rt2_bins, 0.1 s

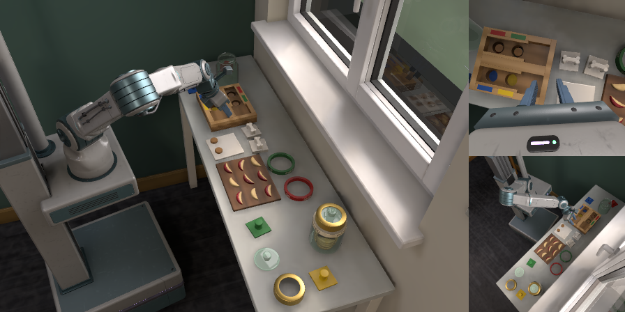R 546 -31 94, 45 5 -89, 14 -99 1, 38. Base. Camera 26 -1118 1079, 32 63 -71, 89 -46 -1

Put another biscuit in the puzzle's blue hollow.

0 117 115 128 128 128 132 167 128 128 128
